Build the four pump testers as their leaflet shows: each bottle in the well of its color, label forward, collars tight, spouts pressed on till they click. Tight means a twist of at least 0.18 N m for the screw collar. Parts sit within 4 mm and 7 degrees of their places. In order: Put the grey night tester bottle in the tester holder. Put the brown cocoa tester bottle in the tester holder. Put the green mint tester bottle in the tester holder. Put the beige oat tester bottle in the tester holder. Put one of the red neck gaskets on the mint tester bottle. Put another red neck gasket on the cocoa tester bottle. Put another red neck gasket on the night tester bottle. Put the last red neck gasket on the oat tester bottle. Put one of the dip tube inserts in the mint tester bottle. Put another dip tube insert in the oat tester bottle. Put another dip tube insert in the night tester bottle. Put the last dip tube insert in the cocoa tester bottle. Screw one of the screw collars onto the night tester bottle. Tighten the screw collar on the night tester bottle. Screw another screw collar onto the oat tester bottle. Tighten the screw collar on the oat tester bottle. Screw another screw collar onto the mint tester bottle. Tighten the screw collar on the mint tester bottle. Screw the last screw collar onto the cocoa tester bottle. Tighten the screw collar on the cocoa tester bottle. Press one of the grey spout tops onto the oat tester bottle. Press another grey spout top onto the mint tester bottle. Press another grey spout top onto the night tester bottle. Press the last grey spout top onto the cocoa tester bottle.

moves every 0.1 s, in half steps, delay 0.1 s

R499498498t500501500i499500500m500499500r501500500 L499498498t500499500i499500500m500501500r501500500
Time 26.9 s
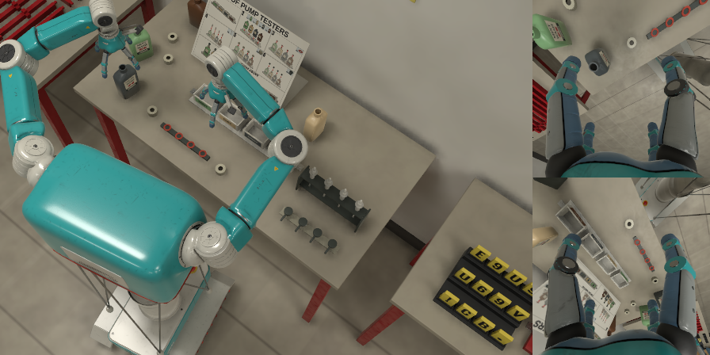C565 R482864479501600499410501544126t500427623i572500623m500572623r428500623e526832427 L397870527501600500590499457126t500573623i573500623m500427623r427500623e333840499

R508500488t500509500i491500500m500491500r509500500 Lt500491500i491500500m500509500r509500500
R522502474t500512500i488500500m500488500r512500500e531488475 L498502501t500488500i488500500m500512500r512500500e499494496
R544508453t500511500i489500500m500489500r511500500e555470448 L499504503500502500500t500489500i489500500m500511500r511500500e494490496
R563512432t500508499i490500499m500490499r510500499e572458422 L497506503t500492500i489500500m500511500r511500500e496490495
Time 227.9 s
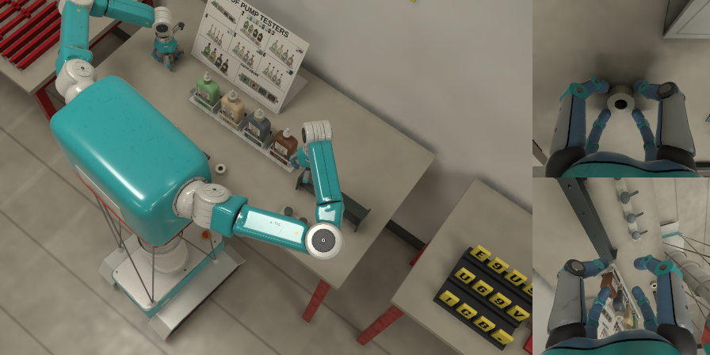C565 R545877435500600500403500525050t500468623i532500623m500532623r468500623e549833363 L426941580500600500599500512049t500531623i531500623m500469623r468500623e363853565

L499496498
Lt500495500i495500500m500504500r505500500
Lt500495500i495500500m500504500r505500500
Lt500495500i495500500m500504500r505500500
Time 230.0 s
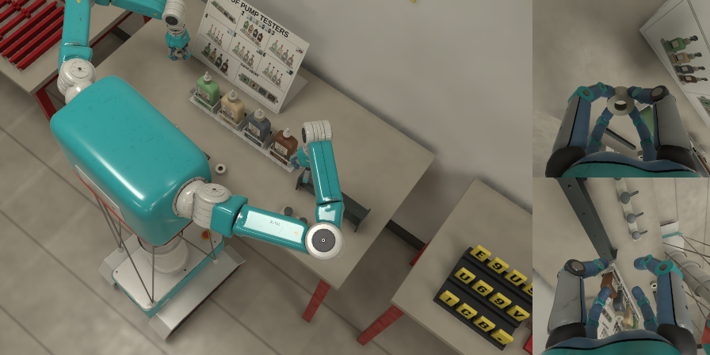C565 R546877435500600500403500525050t500468623i532500623m500532623r468500623e549833363 L444907560500600501544499590030t500520622i521500622m500477622r478500622e372838566

L559418432500394500500
L564418428500396500500
L567430424500406500500
L565446425500422500500e581466483
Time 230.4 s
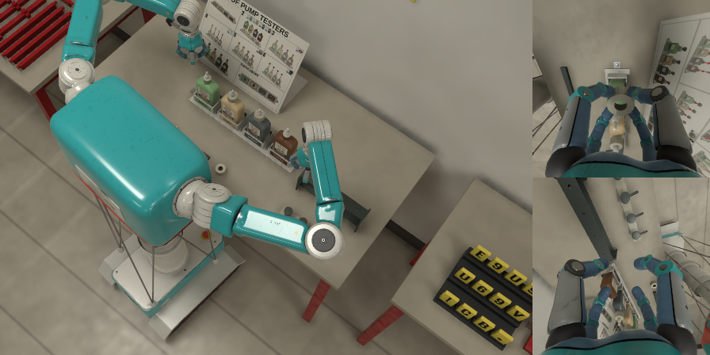C565 R546877435500600500403500525050t500468623i532500623m500532623r468500623e549833363 L455892547500600501479499598030t500520622i521500622m500477622r478500622e383834565

L553466438500444500500
L538482455500464500500
L519494477500482500500
hold
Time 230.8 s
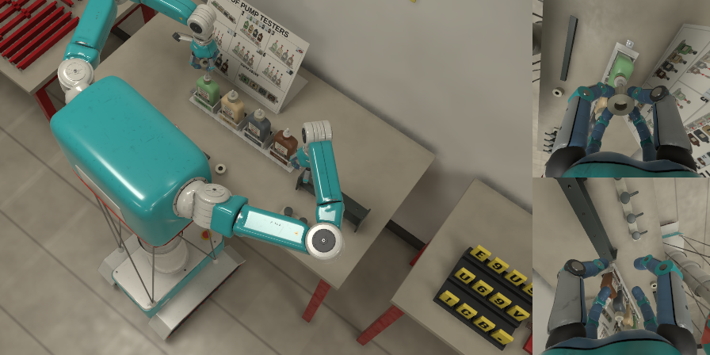C565 R546877435500600500403500525050t500468623i532500623m500532623r468500623e549833363 L466886534500600501445499583030t500520622i521500622m500477622r478500622e398828562

L499498498499500498500
hold
hold
hold
L498514501t500487494i481500491m500518492r519500491
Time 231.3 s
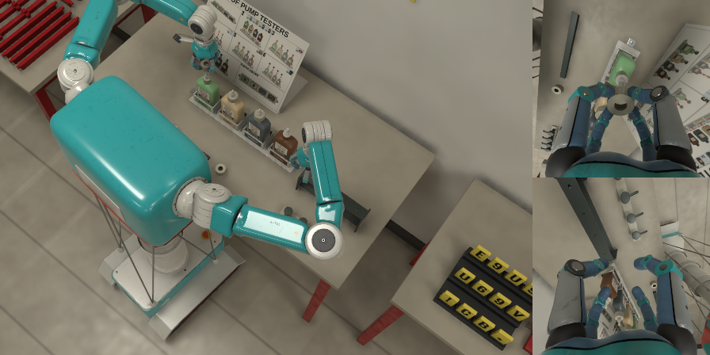C565 R546877435500600500403500525050t500468623i532500623m500532623r468500623e549833363 L466886534500600500444500583030t500520622i521500622m500477622r478500622e398828562

L500532500i480500491m500519492r520500491
L500546500501500502500i480500490
L498550501t500487494
L497546499m500519491r520500490
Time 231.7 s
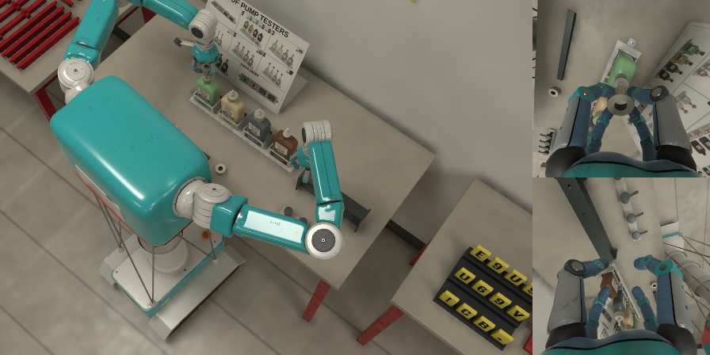C565 R546877435500600500403500525050t500468623i532500623m500532623r468500623e549833363 L466894535499600501444499583029t500520622i521500622m500477622r479500622e399833562

L499536498500504500500
L499524498500522500500
L500512500500544500500
L498506501500564500500
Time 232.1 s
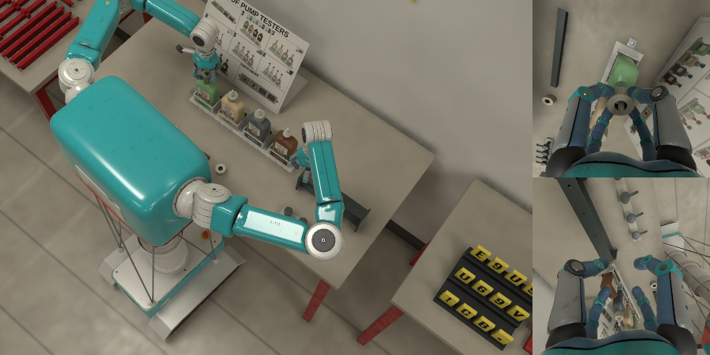C565 R546877435500600500403500525050t500468623i532500623m500532623r468500623e549833363 L466901535499600501450499587029t500520622i521500622m500477622r479500622e400837562

L498508501500578500500
L499510498499588498500
L501510497499596498500
L500506500500608500500
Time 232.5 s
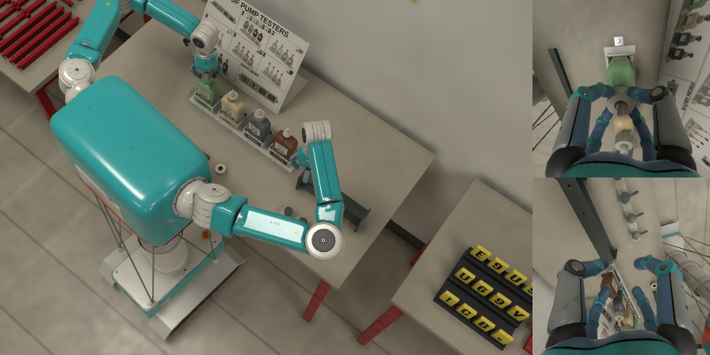C565 R546877435500600500403500525050t500468623i532500623m500532623r468500623e549833363 L466904535500600501503499600029t500520622i521500622m500477622r479500622e400839563

L500500500500614500500
L500498500498618501500e502500499
L499498498498618501500
L501498497500620500500
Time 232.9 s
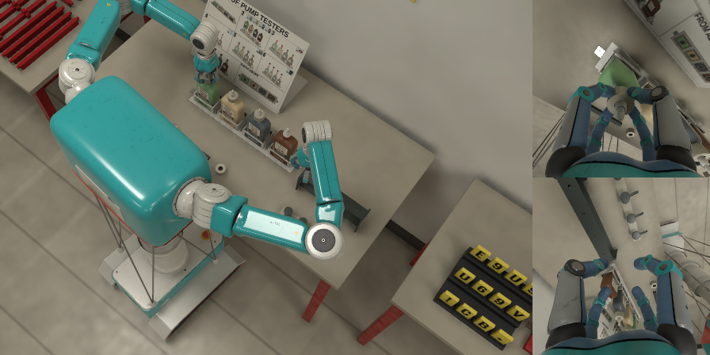C565 R546877435500600500403500525050t500468623i532500623m500532623r468500623e549833363 L466905535500600500575500566029t500520622i521500622m500478622r479500622e400840563

L501498497500620500500
L499498498500618500500
L499498498497618499500
L499498498497620499500e501498502
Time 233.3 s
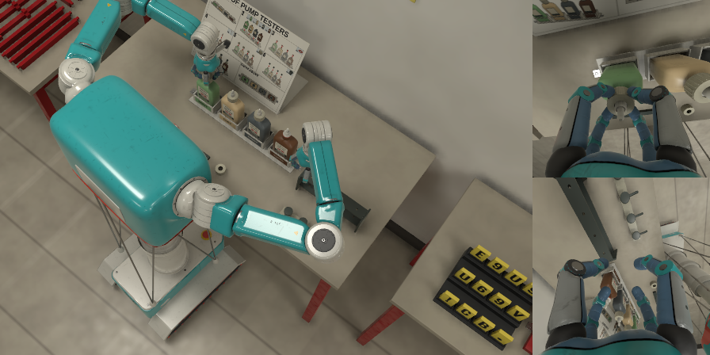C565 R545877435500600500403500525050t500468623i532500623m500532623r468500623e549833363 L467905535500600500599500484029t500520622i521500622m500478622r479500622e400840563

L499498498500620500500
L499498498500620500500
L499498496498620501500
L497498497498618501500
